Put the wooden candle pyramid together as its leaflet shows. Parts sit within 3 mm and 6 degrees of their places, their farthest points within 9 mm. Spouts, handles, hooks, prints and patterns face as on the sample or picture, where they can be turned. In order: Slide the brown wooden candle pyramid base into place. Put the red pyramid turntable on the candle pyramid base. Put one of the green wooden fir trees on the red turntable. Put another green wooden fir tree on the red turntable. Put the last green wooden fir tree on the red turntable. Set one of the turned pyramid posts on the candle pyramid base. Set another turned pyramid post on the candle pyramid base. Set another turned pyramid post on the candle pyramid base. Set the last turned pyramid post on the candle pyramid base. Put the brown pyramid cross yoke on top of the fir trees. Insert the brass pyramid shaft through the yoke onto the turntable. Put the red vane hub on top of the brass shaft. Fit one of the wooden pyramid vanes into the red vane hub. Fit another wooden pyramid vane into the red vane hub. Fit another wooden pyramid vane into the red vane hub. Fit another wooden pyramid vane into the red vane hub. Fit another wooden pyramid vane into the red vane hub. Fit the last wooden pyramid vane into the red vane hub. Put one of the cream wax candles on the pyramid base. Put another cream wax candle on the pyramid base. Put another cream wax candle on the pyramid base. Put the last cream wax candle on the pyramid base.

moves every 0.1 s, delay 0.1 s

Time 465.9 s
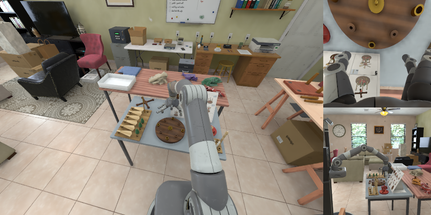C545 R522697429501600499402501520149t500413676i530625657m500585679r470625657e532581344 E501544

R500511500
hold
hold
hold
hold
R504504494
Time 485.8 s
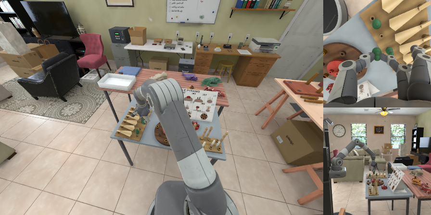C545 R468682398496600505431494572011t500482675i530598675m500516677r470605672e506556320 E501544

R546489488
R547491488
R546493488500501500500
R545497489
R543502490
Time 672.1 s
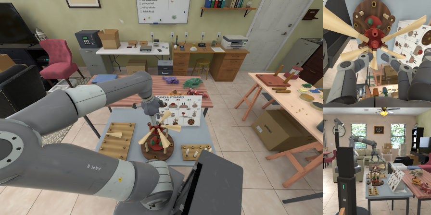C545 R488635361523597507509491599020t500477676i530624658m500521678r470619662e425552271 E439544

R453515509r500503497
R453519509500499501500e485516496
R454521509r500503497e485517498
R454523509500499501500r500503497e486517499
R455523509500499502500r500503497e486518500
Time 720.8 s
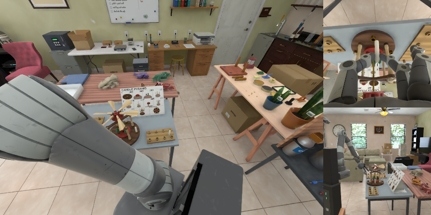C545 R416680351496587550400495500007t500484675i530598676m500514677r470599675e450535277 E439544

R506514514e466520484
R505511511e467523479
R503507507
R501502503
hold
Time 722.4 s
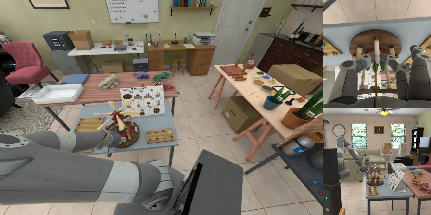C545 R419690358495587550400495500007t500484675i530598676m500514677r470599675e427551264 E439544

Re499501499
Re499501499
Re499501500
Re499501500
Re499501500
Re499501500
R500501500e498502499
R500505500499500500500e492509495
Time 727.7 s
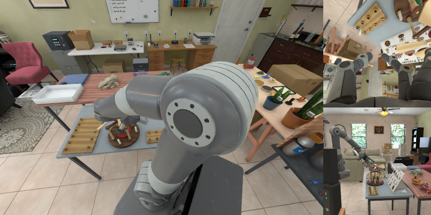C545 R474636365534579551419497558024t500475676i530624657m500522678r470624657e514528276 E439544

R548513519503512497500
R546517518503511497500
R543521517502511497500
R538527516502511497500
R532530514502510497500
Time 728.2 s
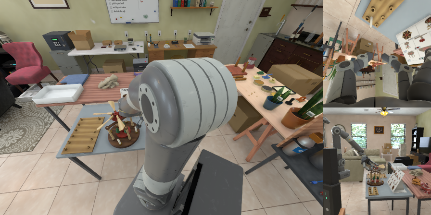C545 R497644373547576545432499573024t500475676i530624657m500522678r470624657e503526279 E439544

R526532511502509498500
R521533509502508498500e445509536
R516536508501508498500e451515543
R512541506501508498500e457521549
R509544505501508498500e463526552
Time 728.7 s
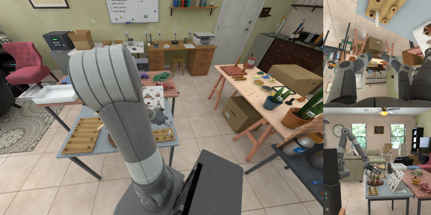C545 R511662379558572537446500584024t500475676i530624657m500522678r470624657e473530298 E439544

R505544503501506499500e467529547
R502540501500504500500e470528538
R501529499
R500518499
R500508500
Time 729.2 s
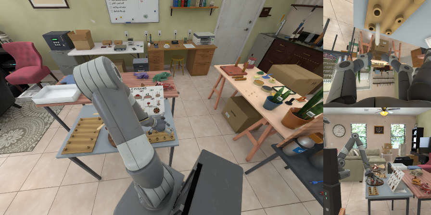C545 R514684380564570531456500590024t500475676i530624657m500522678r470624657e455545321 E439544

hold
R500500500
hold
hold
R500501500
R500506500
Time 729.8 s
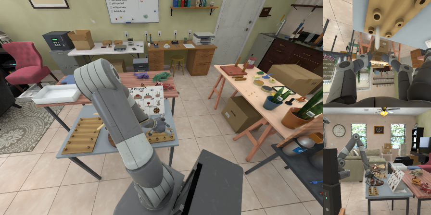C545 R514686380563571532455500589024t500475676i530624657m500522678r470624657e454546323 E439544

R500513500
R499517501
R499517500t500504500m500496500
R500515499t500505500
R500513500t500505500m500496500
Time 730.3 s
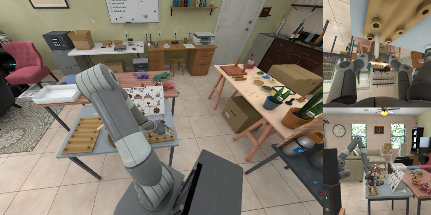C545 R514694380563571532455500589019t500477676i530624657m500520678r470624657e448554329 E439544

R500507500t500505500m500495500
R500502500t500505500
Rt500505500m500496500
R500499500t500504499m500494498
R500495500t500512495i500497503m500480491r500496504
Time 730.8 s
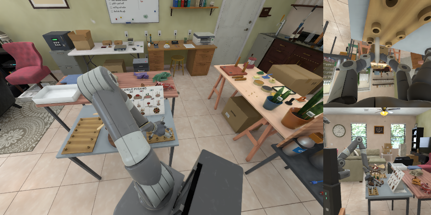C545 R514696380563571532455500589011t500482676i530624657m500517678r470624657e447555331 E439544

R500490500t500520490i500494505m500467482r500493506
R500488500t500523488i500492506m500464479r500493506
R500490500t500524488i500492506m500464480r500492506
R500494500t500523489i500492506r500492506
Ri500492505r500492506
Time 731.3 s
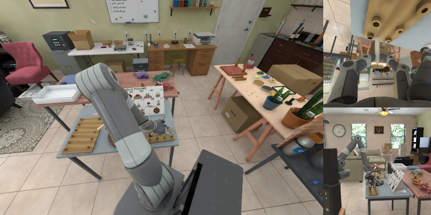C545 R514691380563571532455500589007t500484675i530615664m500515677r470614665e450551327 E439544

Ri500492505r500492505
Ri500492505r500492505
R500499500i500493504
R500490500i500493504r500493504
R500478500i500493504m500463480
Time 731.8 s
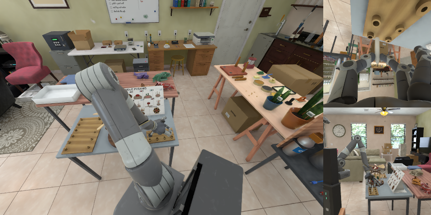C545 R514691380563571532455500589007t500484675i530604671m500515677r470605672e450551327 E439544

R500463499501500500500
R500452500i500494503r500497501
R499447500
R497446500i500496502r500497501
R492447499500500500500r500496501
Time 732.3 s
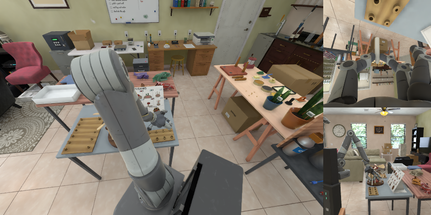C545 R513664380562571533455499589007t500484675i530596675m500515677r470598675e470532304 E439544

R486448499
R477451499500500499500
R469456500
R461462499500500499500
R455469499
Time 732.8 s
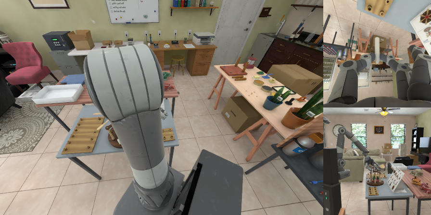C545 R499638379562571534454498589007t500484675i530594676m500515677r470594676e487526286 E439544

R451476499501500499500
R447483499
R445489498
R445492498500500500500
R446493498
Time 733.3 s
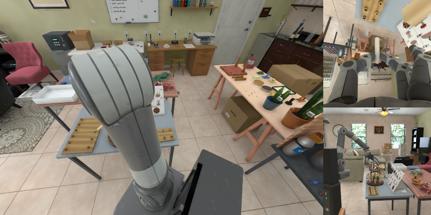C545 R470629378562570534453498588007t500484675i530594676m500515677r470594676e478527288 E439544

R446494498500499500500
R446494498
R446493498
R446493498
R446494498501499501500
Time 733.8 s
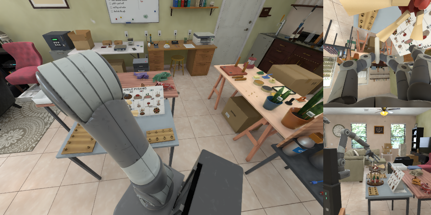C545 R443625377562570535453498588007t500484675i530594676m500515677r470594676e465530292 E439544

R446494498
R446493497
R446494498
R446495498
R447498498501499500500
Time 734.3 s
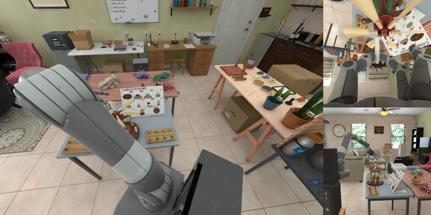C545 R409622376561571536452497588007t500484675i530594676m500515677r470594676e443541296 E439544

R447502498
R448511498
R451520499
R459532499
R467541499501499501500
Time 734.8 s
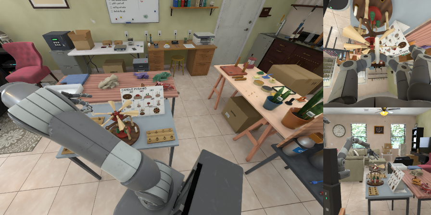C545 R384628375561570537452497587007t500484675i530594676m500515677r470594676e426555299 E439544

R477548499501498501500
R486552500
R494554501
R498555501
R500553500e493518510
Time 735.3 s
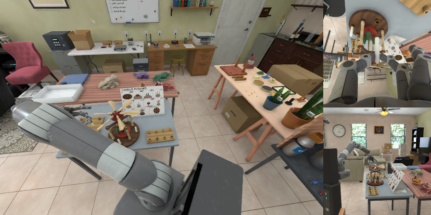C545 R374659375561570538450496587007t500484675i530594676m500515677r470595676e412574304 E439544

R501550500
R503542502500499501500
R505532503
R510521506
R516513510
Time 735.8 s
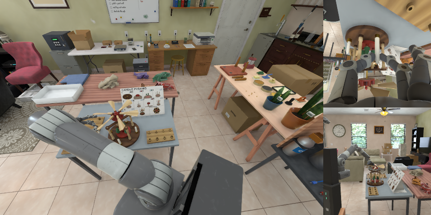C545 R376679376560570538450496586007t500484675i530594676m500515677r470594676e409581307 E439544

R519509513
R519509513
R518510512
R518510511
R516509510
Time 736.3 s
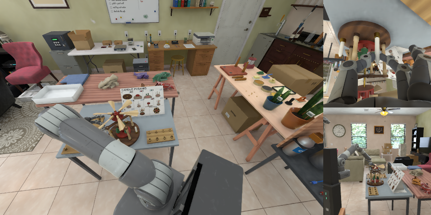C545 R387686383560570539450495586007t500484675i530594676m500515677r470595676e412579312 E439544

R513507508
R507503505
hold
hold
R500500500
hold
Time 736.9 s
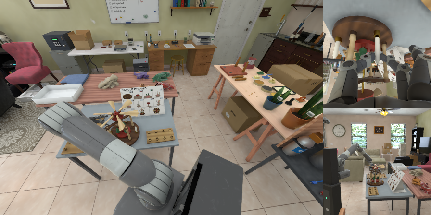C545 R390687385560570539450495586007t500484675i530594676m500515677r470595676e413579314 E439544

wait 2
R501502500
R502505501
R501507501
R500507500
R500505499
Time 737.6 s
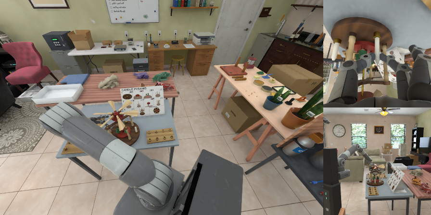C545 R391690386560570539450495586007t500484675i530594676m500515677r470595676e413580314 E439544

hold
hold
hold
R500506500
R500510500
R500512500
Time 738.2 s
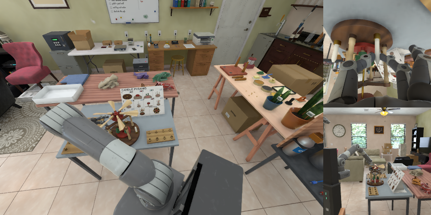C545 R391692386560570539450495586007t500484675i530594676m500515677r470595676e412581314 E439544

R501513500500500501500
R501511500
hold
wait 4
R500503500t500511495m500480491
R500501500t500501500m500499500
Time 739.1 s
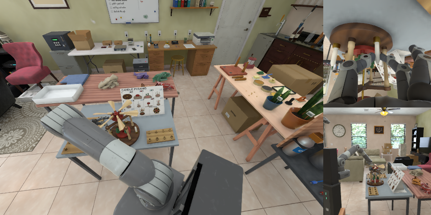C545 R390694386559571539450494586007t500484675i530594676m500515677r470595676e412582315 E439544

R501501500t500499500m500501500
R501501500t500498500m500502500
Rt500496500m500503500
Ri500502499r500502499
Rt500497500
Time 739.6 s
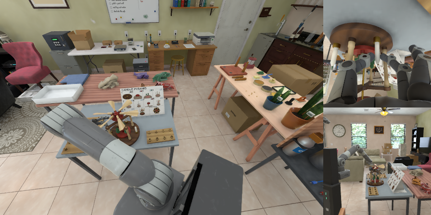C545 R391694386559571539450495586015t500480675i530595676m500519678r470595676e412582315 E439544

Rt500498500i500513493m500502500r500513494
Rt500498500i500520489r500516491
R499499499t500498500i500520488r500520488
R495495497i500517488m500501500r500517488
R491489495t500495500i500511492m500505500r500513490
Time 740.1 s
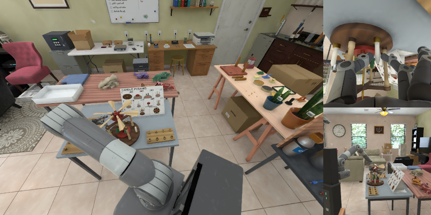C545 R390693385559571539450495586020t500478675i530617663m500521678r470616664e412582314 E439544

R486483492t500490500i500507494m500510500r500508494
R482479490i500504497
R479475487
R477474485
R474475485e495503492
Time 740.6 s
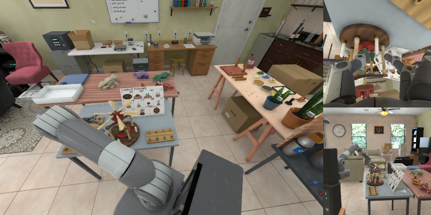C545 R380681379559571539450494586039t500468675i530625657m500530678r470624657e411580309 E439544

R471479486e493509493
R468485487r500500499e489518493
R466489487500500499500
R465492488r500501499
R466494490r500505496
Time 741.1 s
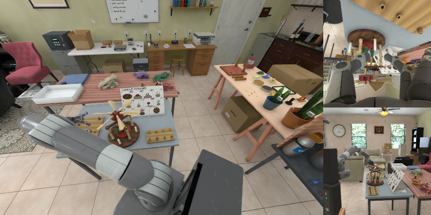C545 R363672372559571539450495586040t500468675i530625657m500531678r470621661e407586306 E439544

R474497492r500505496
R483499495
R492499498
hold
Rt500499501
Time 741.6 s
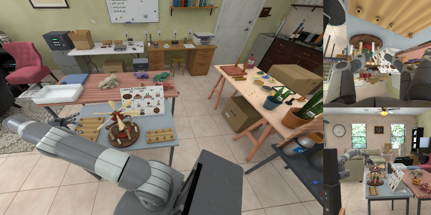C545 R353671369559571539450495586040t500468675i530625657m500531678r470624658e401602305 E439544

hold
hold
hold
hold
hold
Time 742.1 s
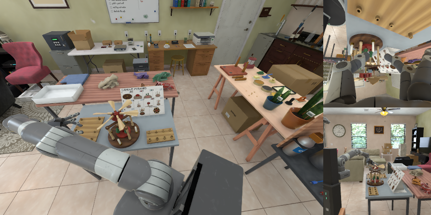C545 R353671369559571539450495586041t500467676i530625657m500531678r470624658e401602305 E439544

hold
hold
hold
hold
hold
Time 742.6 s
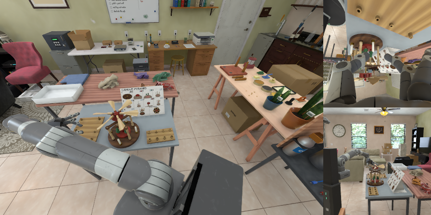C545 R353671369559571539450495586041t500467676i530625657m500531678r470624658e401602305 E439544

done
